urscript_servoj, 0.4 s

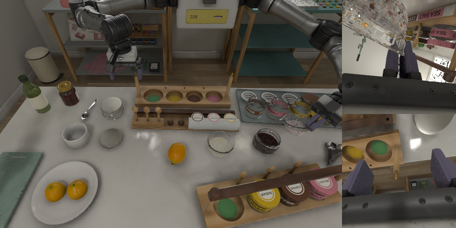R joints 87 59 -79 102 90 -99 43, 518 -344 193, 0 0 -100, 0 -100 0, 94. L joints 70 47 -74 64 126 -51 119, 695 309 110, 41 -72 -56, 85 53 -6, 6. Torso joints 382. Base. Camera 1134 -168 646, -68 -1 -74, -1 100 -1
servoj([1.5174, 1.0268, -1.3777, 1.7728, 1.5732, -1.7206, 0.7437]) # right
rq_move(0) # right
servoj([1.2293, 0.8230, -1.2891, 1.1130, 2.2004, -0.8964, 2.0818]) # left
rq_move(237) # left
set_torso([0.382])
set_base([0.000, 0.000, 0.0000])

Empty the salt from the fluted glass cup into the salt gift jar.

servoj([1.2016, 0.9254, -1.2242, 1.3493, 2.1599, -0.8428, 1.9059]) # left
rq_move(255) # left
